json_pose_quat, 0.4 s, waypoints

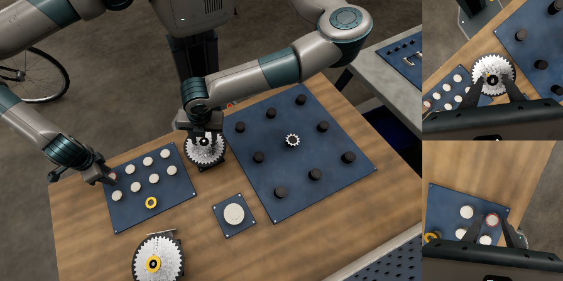R 439 -512 29, 0 0 -100, -97 -25 0, 53. L 477 -133 134, -3 -1 -100, 42 91 -2, 58. Base. Camera 797 -178 799, -42 9 -90, 33 94 -6
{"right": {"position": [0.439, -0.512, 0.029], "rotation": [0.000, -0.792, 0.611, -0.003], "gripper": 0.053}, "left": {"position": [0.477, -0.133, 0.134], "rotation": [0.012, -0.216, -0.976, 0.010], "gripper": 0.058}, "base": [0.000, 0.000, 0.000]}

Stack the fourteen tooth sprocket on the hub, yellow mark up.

{"right": {"position": [0.440, -0.511, 0.029]}, "left": {"position": [0.477, -0.132, 0.132], "rotation": [0.012, -0.216, -0.976, 0.009], "gripper": 0.048}}
